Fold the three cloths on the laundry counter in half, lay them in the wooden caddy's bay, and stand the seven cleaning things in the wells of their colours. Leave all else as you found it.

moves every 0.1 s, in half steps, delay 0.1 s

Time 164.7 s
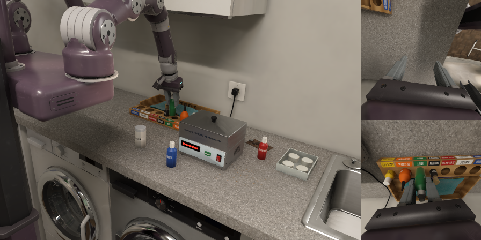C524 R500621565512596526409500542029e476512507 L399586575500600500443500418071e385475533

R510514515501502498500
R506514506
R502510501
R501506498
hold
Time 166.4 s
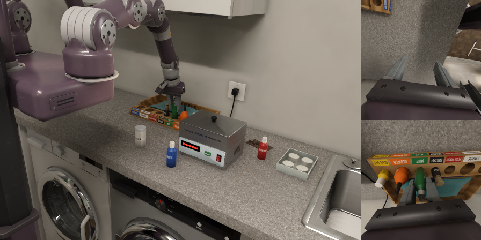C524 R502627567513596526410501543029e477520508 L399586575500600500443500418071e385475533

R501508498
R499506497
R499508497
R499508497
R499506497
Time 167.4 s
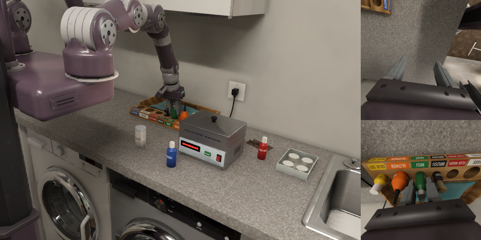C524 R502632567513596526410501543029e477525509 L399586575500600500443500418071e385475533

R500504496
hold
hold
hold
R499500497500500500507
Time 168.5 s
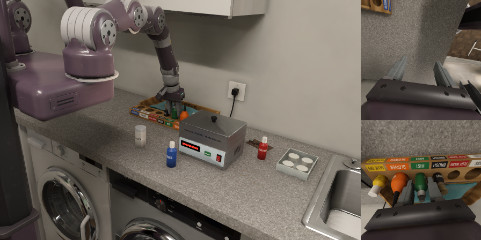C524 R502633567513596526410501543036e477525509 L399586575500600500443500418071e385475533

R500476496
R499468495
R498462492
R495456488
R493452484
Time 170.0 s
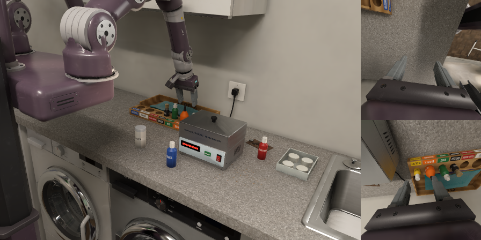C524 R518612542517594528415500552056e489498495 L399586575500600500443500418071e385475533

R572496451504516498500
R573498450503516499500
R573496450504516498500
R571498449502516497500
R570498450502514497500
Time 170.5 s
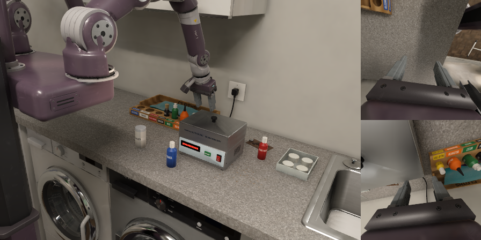C524 R537611530523593528423500564056e498499486 L399586575500600500443500418071e385475533

R570498450502512497500
R568498449504510498500
R568498449504506498500
R568496449502504497500
R567498451502502497500
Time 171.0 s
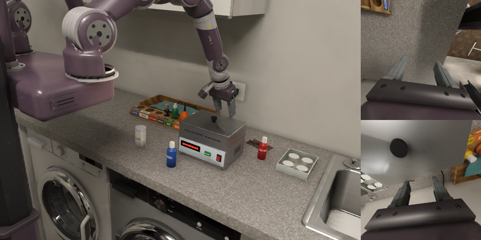C524 R557611517527592527429500571056e507502476 L399586575500600500443500418071e385475533

R565498452502502497500
R563498451502500497500
R561498450502496497500
R560502447502492497500
R560510444503490495500
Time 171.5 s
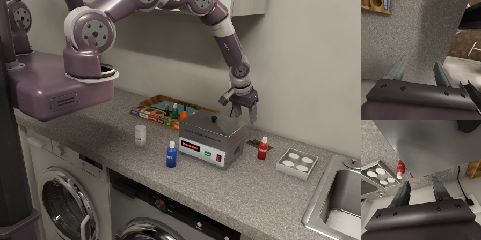C524 R572611505529591529428500570056e514508466 L399586575500600500443500418071e385475533

R555520449504488498500
R545532454501486498500
R533548466499490497500
R519546488499494497500
R505542499
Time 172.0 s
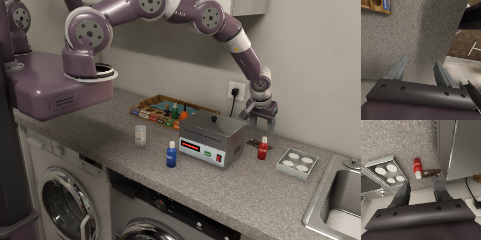C524 R583619495526590534422499562056e520521459 L399586575500600500443500418071e385475533

R500536504499498497500
R499528506
R498520503
R497510501
R500502500
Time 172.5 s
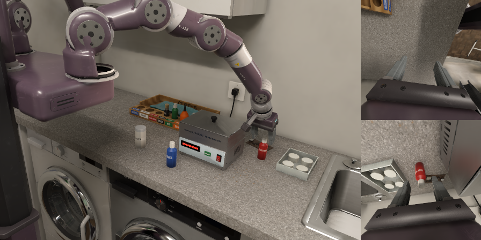C524 R584627496526590534421500561056e520529459 L399586575500600500443500418071e385475533

hold
hold
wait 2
R496496500
R496496500
R496496500
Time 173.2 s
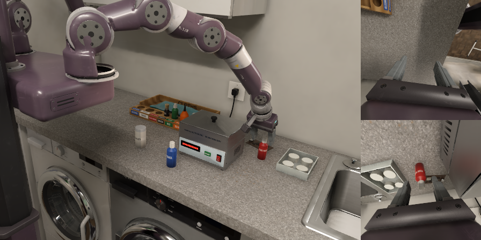C524 R584627496527590534421500561056e520529460 L399586575500600500443500418071e385475533

hold
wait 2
R499506502
R501516505500500500497
R503524506
R505528507500500500497
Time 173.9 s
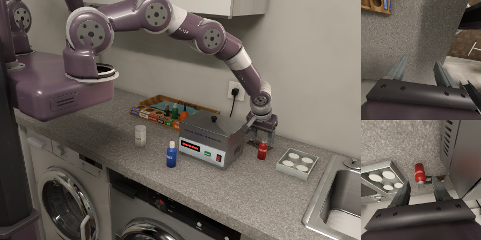C524 R585630497526590534421500561053e520533460 L399586575500600500443500418071e385475533

R507530508
R507530508498502499500
R505526507
R503520506
R501510503
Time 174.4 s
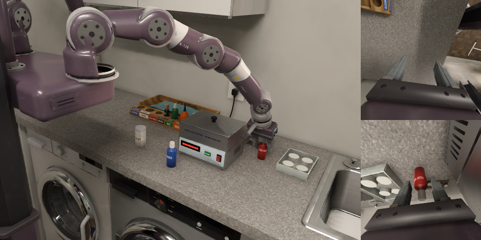C524 R587638499526591533421501562050e520544461 L399586575500600500443500418071e385475533

R500502500501500498497
R497498498501500498497
hold
hold
R496498500500500500497
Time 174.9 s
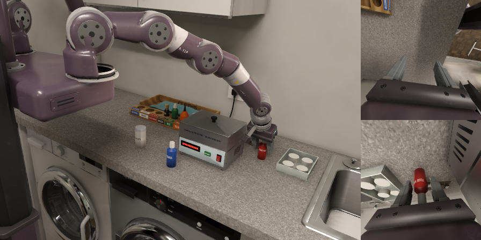C524 R587639500527590533421501562047e520544461 L399586575500600500443500418071e385475533

hold
R498496499500500500497
R498496499
R497498498500500500497
R497498498
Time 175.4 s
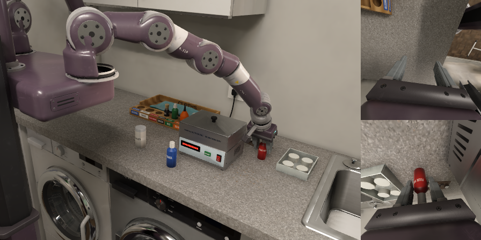C524 R587639500527590533421501562038e520544461 L399586575500600500443500418071e385475533

R498496499500500500497
R498496499
R497498498500500500497
hold
R498496499500500500497
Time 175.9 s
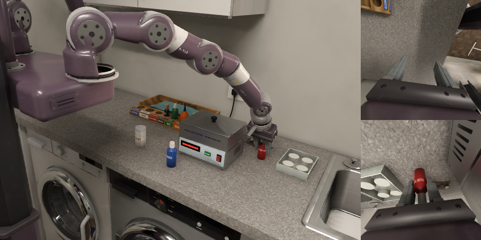C524 R587639500527591533421501562032e520544461 L399586575500600500443500418071e385475533

hold
hold
R496496500501500498497
hold
R497498498500500500500
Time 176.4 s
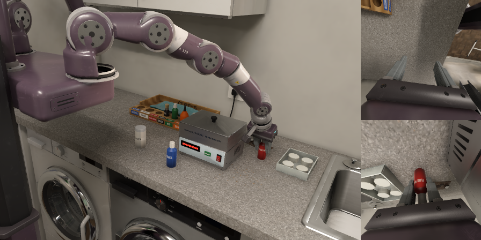C524 R587639500527590533421501562030e520544461 L399586575500600500443500418071e385475533

hold
hold
hold
R498490499
R498482499
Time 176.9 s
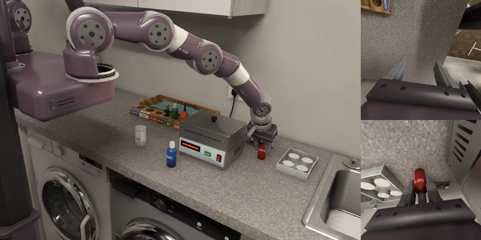C524 R587638500527591533421501562030e520544461 L399586575500600500443500418071e385475533

R498472499
R497464498501500498500
R497454498
R497448498
R496442500
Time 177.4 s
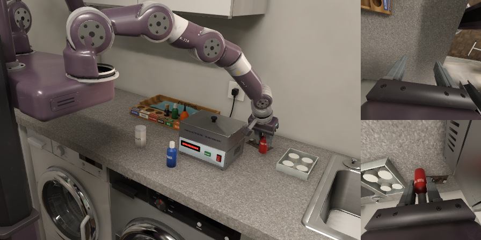C524 R587629499528590533421501562030e521534461 L399586575500600500443500418071e385475533

R493438500
R490430506502502501500
R485424510502504501500
R478428515500506500500
R473438519500506500500
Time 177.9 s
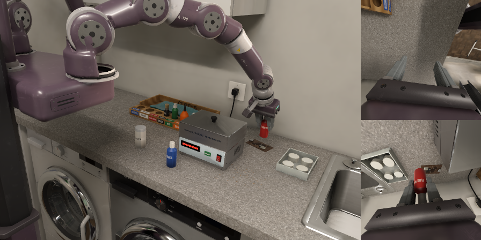C524 R584611502529590533423501564030e518516462 L399586574500600500443500418071e385475533

R468454523500504500500
R463468525499504502500
R454478531499504502500
R446484538
R439488541500502500500
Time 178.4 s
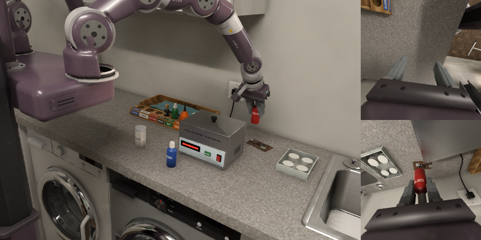C524 R575605509530590532426501567030e512505468 L399586575500600500443500418071e385475533

R436488544
R434492543
R438496540
R439500539
R440498540501498503500
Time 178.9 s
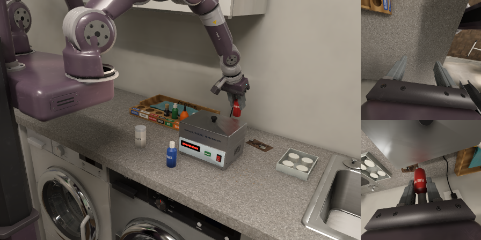C524 R559603521531590532426502567030e504499475 L399586575500600500443500418071e385475533

R439498539501496503500
R439498539500494500500
R440498537
R440498537500496500500
R438500536500494500500
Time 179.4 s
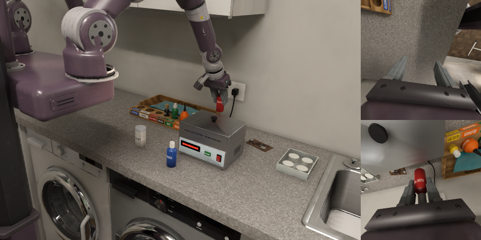C524 R544603531529590533424501565030e497496483 L399586575500600500443500418071e385475533

R436500535500494500500
R439500534502494501500
R438504531501494503500
R436508530499494502500
R436510528500492500500
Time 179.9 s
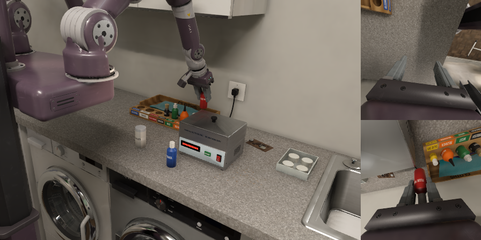C524 R528605540527590534420501560030e490494490 L399586575500600500443500418071e385475533

R434514527500492500500
R434516527500492500500
R434520527500492500500
R436518528500494500500
R439518530502494501500
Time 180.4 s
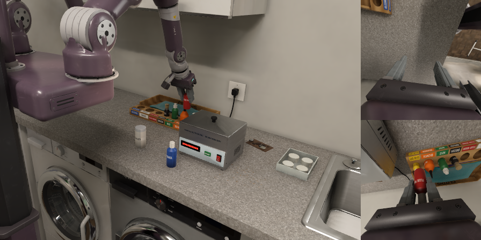C524 R510610548525590536416501555030e482496498 L399586575500600500443500418071e385475533

R439518530502494501500
R440520532
R439520534500496500500
R439522534
R439522534502498501500
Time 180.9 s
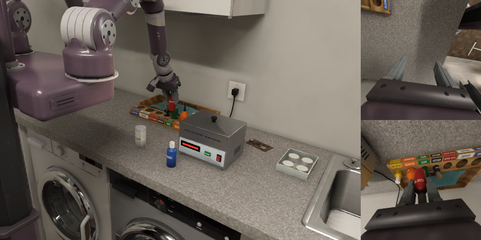C524 R496615556524590536414501552030e472501506 L399586575500600500443500418071e385475533

R442522533502498501500
R447520536
R452520539502498501500
R459518543
R472516553
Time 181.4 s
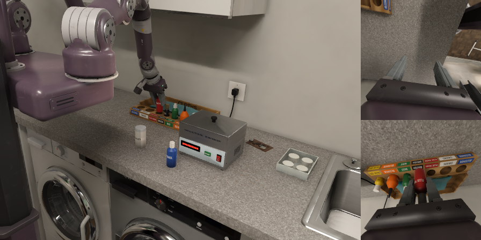C524 R483622566523590537414501551030e463509512 L398586575500600500443500418071e385475533

R483512562504502500500
R493512556
R503514543
R509514528
R512512516502502501500
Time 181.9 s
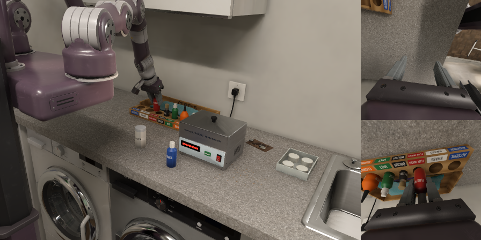C524 R481627580523590537415501552030e461521514 L398586575500600500443500418071e385475533

R509510508
R507506504
R503502499501500498500
hold
R500498496
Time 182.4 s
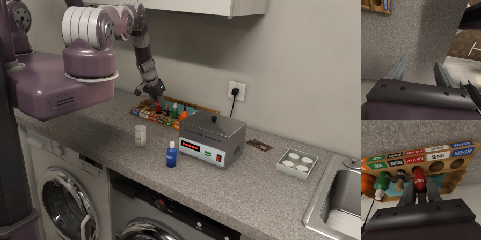C524 R482629581524590537415501553030e461524514 L398586575500600500443500418071e385475533

hold
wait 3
R503498495
R504498493
hold
R500498496
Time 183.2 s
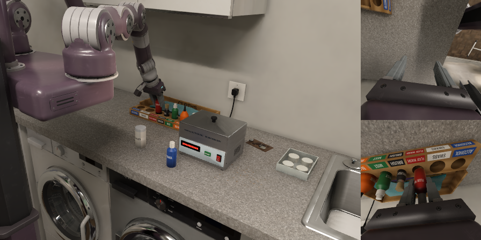C524 R483629580524590537415501553030e461524514 L398586575500600500443500418071e385475533

hold
hold
R500498493
R501500491
R501500491498500499500
R501500491
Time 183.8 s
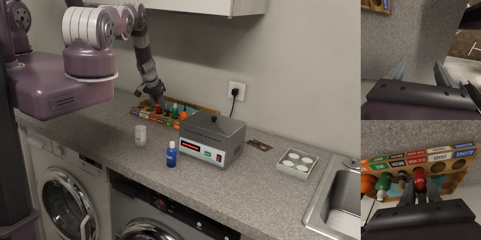C524 R483629580524590536415501553030e461524514 L398586575500600500443500418071e385475533

hold
hold
R502496497500500500500
hold
hold
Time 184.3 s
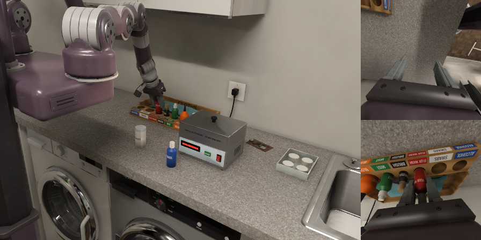C524 R483629579524590536415502553030e461524514 L398586575500600500443500418071e385475533

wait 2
R499500497
hold
R500500496
R500502496
R500506496
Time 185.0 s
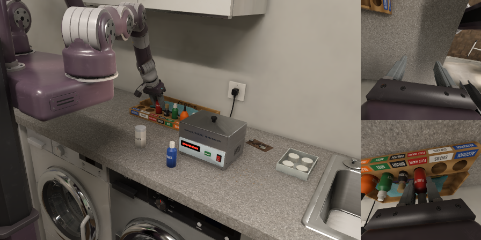C524 R483630579524590536415502553030e461525514 L398586575500600500443500418071e385475533

R500508496
R500508496
R500508496
R500508496
R500508496
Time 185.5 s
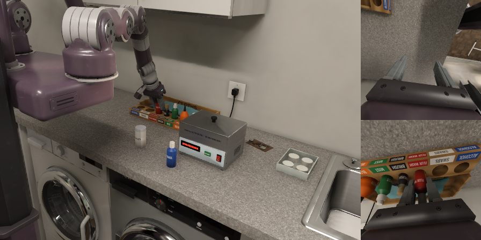C524 R483632579524590536415502553030e462527514 L398586575500600500443500418071e385475533

R500508496
R500508496
R500508496
R500506496
R500506496
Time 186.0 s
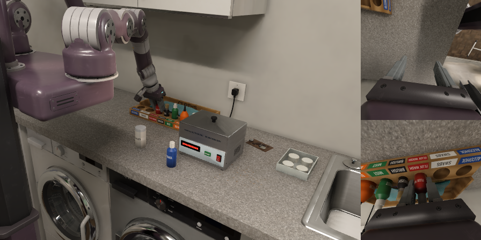C524 R483635579524590536415502553030e462530514 L398586575500600500443500418071e385475533

R500508496
R500508496
hold
hold
hold
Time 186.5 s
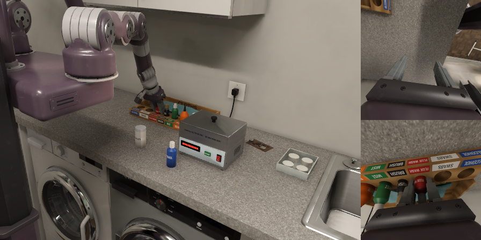C524 R483637579524590536415502553030e462532514 L398586575500600500443500418071e385475533

R499498497500500500507
hold
R500498496
hold
R500496496
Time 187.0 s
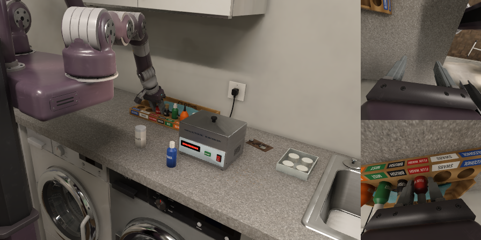C524 R483637579524590536415502553037e462532514 L398586575500600500443500418071e385475533

R500490496
R499482495
R497474494
R496466491
R495458488501500503500
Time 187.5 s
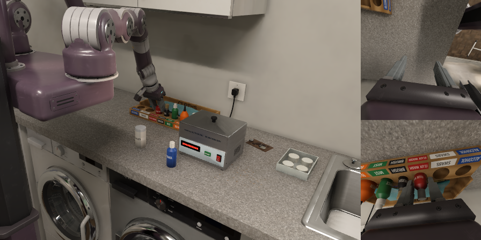C524 R483631579524590536415502552037e461527514 L398586575500600500443500418071e385475533

R493456484
R490458478499498502500
R487466467500496500509
R486476453500496500500
R486486441500496500515
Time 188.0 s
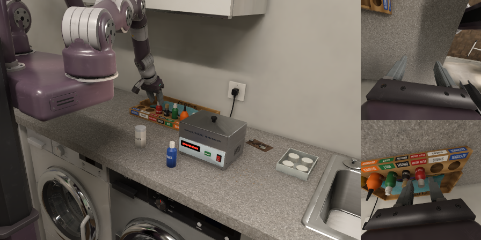C524 R480623573523590537414501551046e461513513 L398586575500600500443500418071e385475533

R489492434500496500500e501464487
R491494431501494498500
R494494430501494498505
R497494425501494498500e503476474
R501496418501494498500
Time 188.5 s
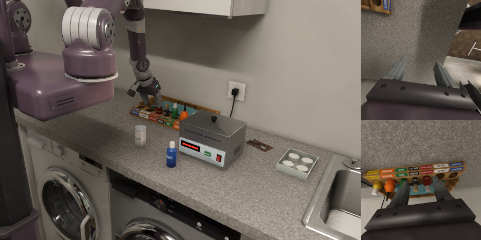C524 R478621557521589540411501546059e460505507 L398586575500600500443500418071e385475533

R502498416503494499500
R506498418503496499500
R510498418501498498500
R512498419501498498500
R515498418
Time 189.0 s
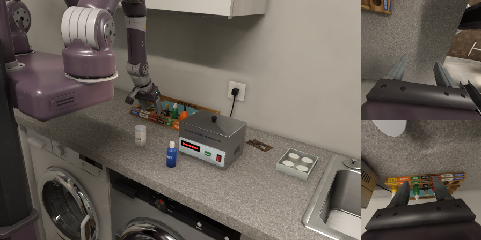C524 R478620536520588543409500542059e464501501 L399586575500600500443500418071e385475533

R517498418501500498500
R520498417501502498500
R522498418501506498500
R525500420501508498500
R527500421501510498500
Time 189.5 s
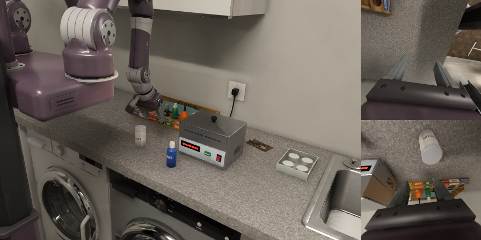C524 R484620513522587544411500545059e472500495 L399586575500600500443500418071e385475533

R530500420501514498500
R533502418501518498500
R535504419501520498500
R536504421501520498500
R536504429501522498500
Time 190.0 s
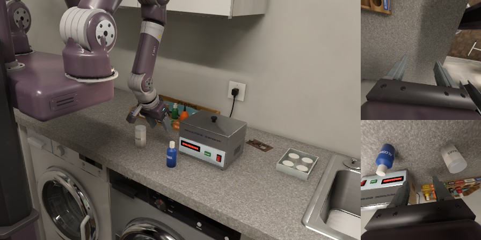C524 R492620493529586541419500559059e485504486 L399586575500600500443500418071e385475533

R534506437499522497500
R529512445499522497500
R525518452499520497500
R520522461500518500500
R515532470499514502500
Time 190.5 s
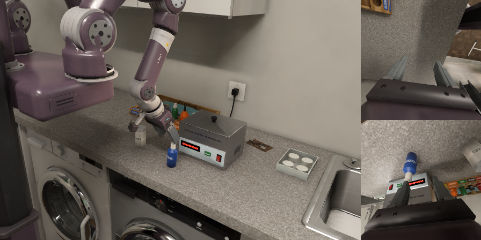C524 R499622481539585535431502573060e494508478 L398586575500600500443500418071e385475533

R512536479500510504500
R509538489500506507500
R504536500
hold
hold
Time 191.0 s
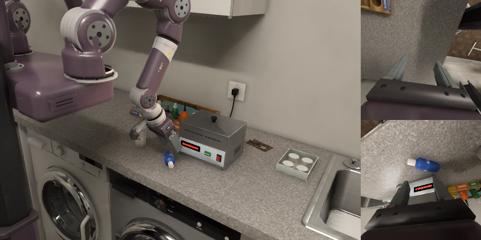C524 R501627479539586532434502575059e497513476 L399586575500600500443500418071e385475533

hold
hold
hold
R497498501
R497498501
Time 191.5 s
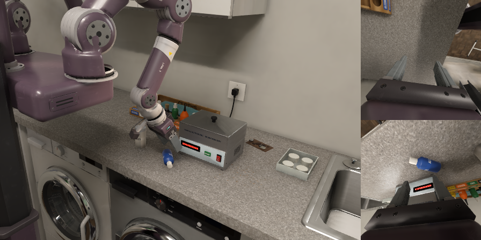C524 R500627479538586533434501575059e497513476 L399586575500600500443500418071e385475533

hold
hold
hold
R498498499503504502500
R498498499506508506500
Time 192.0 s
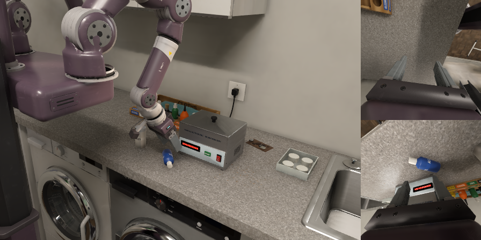C524 R500627479538586534434500576059e497513476 L399586575500600500443500418071e385475533

R499498497509514508500
R499498497512518511500
R499498497515522513500
R499496497516524516500
R499498495516524516500e523502481
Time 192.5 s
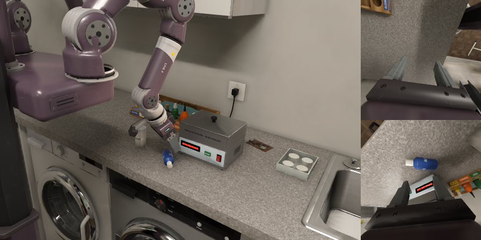C524 R500626479535586537449484585059e500512472 L399586575500600500443500418071e385475533

R499498495518524517500
R498498496518526517500
R499496497517526519500
R499496497515526518500
R498496496515524518500
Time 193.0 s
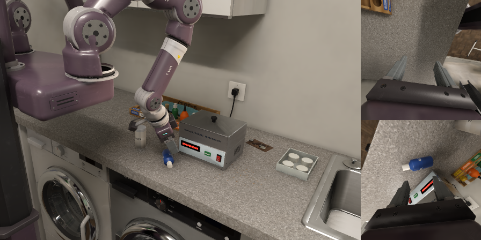C524 R500626479530585542474465590059e504512467 L399586575500600500443500418071e385474533

R498498496516524521500
R498498496516524521500
R500498496514524520500
R498498496514524520500
R498498496515526522500
